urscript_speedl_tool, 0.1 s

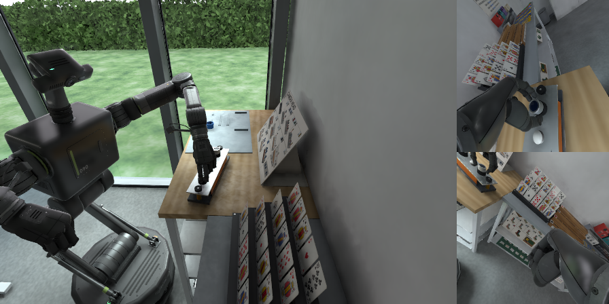R -401 488 350, 0 100 0, 100 0 0, 0, tips 21 44 80, 17 48 125, 6 43 74, -10 40 66, -22 39 59. L -115 565 701, 0 100 0, -28 0 96, 38, tips 15 -20 124, 23 -73 125, 6 -73 125, -10 -39 64, -22 -39 59. Base. Camera 654, -1 55 83, 100 3 0

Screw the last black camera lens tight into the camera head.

speedl(in_tool([0.000, 0.000, 0.000, 0.00, 0.00, 0.00]), a=5) # right
rq_move(255) # right
set_thumb([0.000, 0.000, 0.000]) # right
set_index([0.000, 0.000, 0.000]) # right
set_middle([0.000, 0.000, 0.000]) # right
set_ring([0.000, 0.000, 0.000]) # right
set_little([0.000, 0.000, 0.000]) # right
speedl(in_tool([0.000, 0.000, 0.000, 0.00, 0.00, -1.36]), a=5) # left
rq_move(153) # left
set_thumb([0.000, 0.000, 0.000]) # left
set_index([0.000, 0.000, 0.000]) # left
set_middle([0.000, 0.000, 0.000]) # left
set_ring([0.000, -0.008, 0.013]) # left
set_little([0.000, 0.000, 0.000]) # left
set_base([0.000, 0.000, 0.00])
